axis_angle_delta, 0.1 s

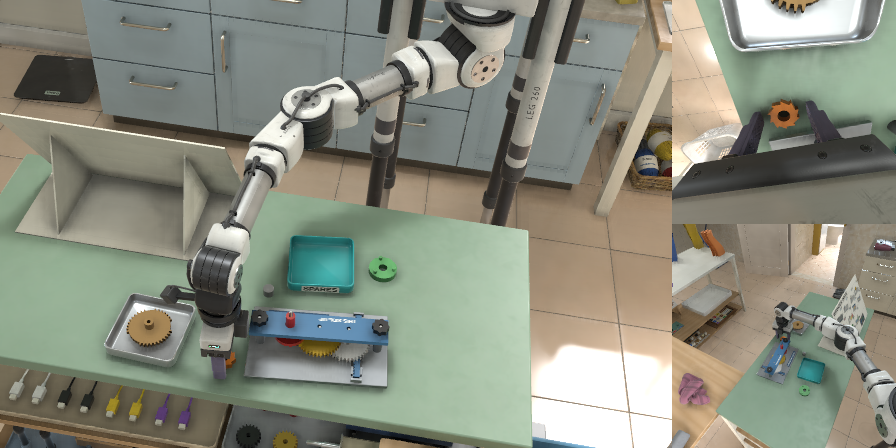R 842 -314 875, 0 0 -100, -99 -16 0, 60. Base. Camera 1568 -23 2008, -69 -11 -72, -22 97 6

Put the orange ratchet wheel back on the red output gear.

position: 0.0 0.0 0.0; gripper: 2.0
